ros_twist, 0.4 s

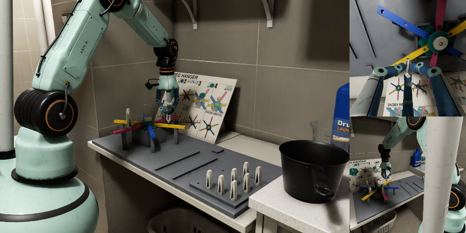R 484 105 161, 0 -1 -100, 58 81 -1, 10, tips 0 -12 146, 10 7 145, -12 7 146. Base. Camera -288 -783 479, 65 71 -28, 73 -68 -2

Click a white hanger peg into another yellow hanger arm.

twist: {linear: {x: 0.002, y: -0.001, z: -0.023}, angular: {x: 0.00, y: 0.00, z: 0.00}}
gripper: {position: 0.000}
thumb: {thumb_x: 0.000, thumb_y: 0.000, thumb_z: 0.000}
index: {index_x: 0.000, index_y: 0.000, index_z: 0.000}
middle: {middle_x: 0.000, middle_y: 0.000, middle_z: 0.000}
cmd_vel: {linear: {x: 0.000, y: 0.000}, angular: {z: 0.000}}
